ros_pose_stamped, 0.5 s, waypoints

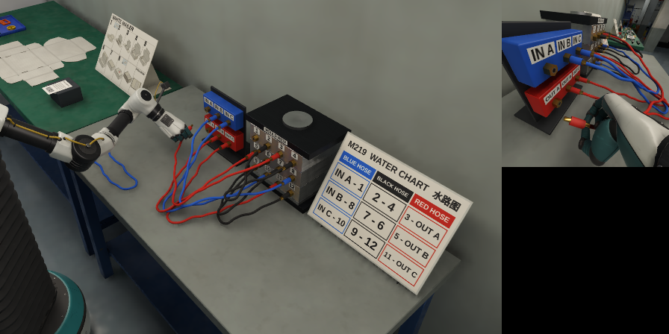R 388 -724 928, 39 -33 -86, -64 -77 0, 0, tips 16 36 106, 19 55 108, 6 45 63, -10 43 56, -22 42 51. Base. Camera -1094 -1069 2010, 77 5 -64, 7 -100 1
pose: {position: {x: 0.3877, y: -0.7236, z: 0.9283}, orientation: {x: 0.907, y: -0.330, z: 0.246, w: 0.090}}
gripper: {position: 0.0000}
thumb: {thumb_x: 0.0156, thumb_y: 0.0363, thumb_z: 0.1059}
index: {index_x: 0.0187, index_y: 0.0555, index_z: 0.1077}
middle: {middle_x: 0.0062, middle_y: 0.0447, middle_z: 0.0629}
ring: {ring_x: -0.0102, ring_y: 0.0432, ring_z: 0.0561}
little: {little_x: -0.0223, little_y: 0.0418, little_z: 0.0510}
base: {forward: 0.0000, left: 0.0000, turn_left: 0.000}

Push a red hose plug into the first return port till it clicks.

pose: {position: {x: 0.3869, y: -0.7520, z: 0.9060}, orientation: {x: 0.893, y: -0.362, z: 0.248, w: 0.101}}
thumb: {thumb_x: 0.0200, thumb_y: 0.0527, thumb_z: 0.0960}
index: {index_x: 0.0223, index_y: 0.0400, index_z: 0.0978}
middle: {middle_x: 0.0062, middle_y: 0.0447, middle_z: 0.0630}
ring: {ring_x: -0.0105, ring_y: 0.0439, ring_z: 0.0553}
little: {little_x: -0.0219, little_y: 0.0418, little_z: 0.0511}
base: {forward: -0.0001, left: -0.0001, turn_left: 0.000}
